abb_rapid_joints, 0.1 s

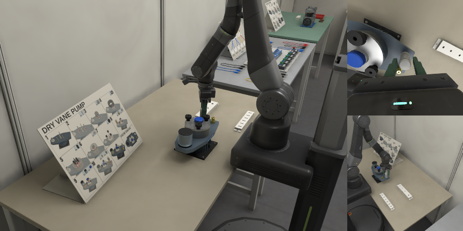R joints -1 30 120 0 30 -28, 373 -59 122, 0 0 -100, 48 -88 0, 42. Torso joints 525. Base. Camera -133 1116 799, 43 -76 -48, -87 -50 1
MoveAbsJ [-1.0,30.2,119.6,0.1,30.1,-27.8], vmax, fine, tool0;
g_MoveTo 42.4;
Set_torso [524.8];
Set_base [0.0,0.0,0.0];

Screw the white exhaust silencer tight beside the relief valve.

MoveAbsJ [-1.4,30.2,119.8,-0.8,29.9,-32.6], vmax, fine, tool0;
g_MoveTo 18.4;
